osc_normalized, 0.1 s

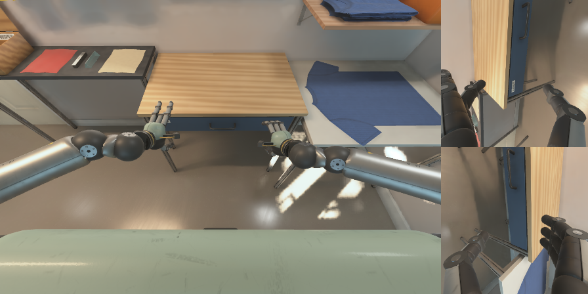R 538 -203 880, 75 17 -64, 64 1 77, 92, tips 0 -56 145, 23 54 147, 0 54 147, -23 54 147. L 535 205 927, 75 -18 -64, -65 0 -76, 102, tips 0 61 145, 23 -102 129, 0 -59 147, -23 -103 129. Base. Head 0 57. Camera 123 0 1450, 54 0 -84, 0 -100 0

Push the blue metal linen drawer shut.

[-0.002, -0.006, 0.003, 0.000, 0.000, 0.000, -0.74, 0.000, -0.023, 0.000, 0.000, 0.021, 0.000, 0.000, 0.020, 0.000, 0.000, 0.021, 0.000, 0.000, 0.000, 0.000, 0.000, 0.000, 0.000, -0.90, 0.000, 0.020, 0.000, 0.000, 0.000, 0.000, 0.000, -0.022, 0.000, 0.000, 0.000, 0.000, 0.000, 0.000, 0.000, 0.000, 0.000]
